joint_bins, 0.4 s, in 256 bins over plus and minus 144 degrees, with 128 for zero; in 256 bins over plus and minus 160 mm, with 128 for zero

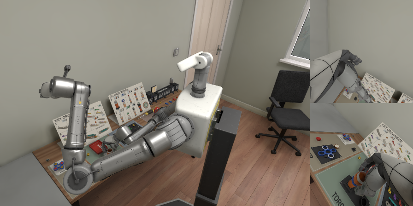R joints 37 13 -70 95 2 -83 78, 561 63 96, 1 -1 -100, 100 6 1, 50, tips 13 18 134, 25 83 135, 6 84 136, -11 44 71. L joints 48 57 1 122 67 -90 91, 642 279 648, 27 -74 -62, -92 -38 5, 104, tips 9 10 133, 25 -112 135, 6 -113 135, -11 -113 131. Torso joints 887. Base. Camera -114 878 1152, 34 -77 -53, -90 -43 5

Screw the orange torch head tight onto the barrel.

137 139 121 131 149 154 99 122 128 128 128 128 128 128 128 128 128 128 128 128 128 128 128 128 128 128 128 255 128 128 128 128 128 128 128 128 128 128 128 128 128 128 128 128
